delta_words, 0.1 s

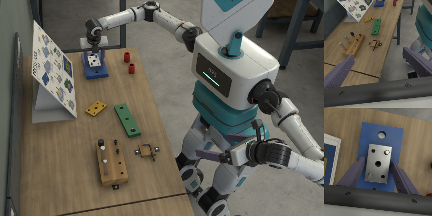R -276 1183 1621, -8 95 29, 96 0 28, 68. L 232 940 856, -53 57 63, 80 8 60, 128. Base. Camera 1220, 4 68 74, 100 -6 0

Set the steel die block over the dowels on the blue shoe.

R up 6 tipaway 0 L right 0 B500500500
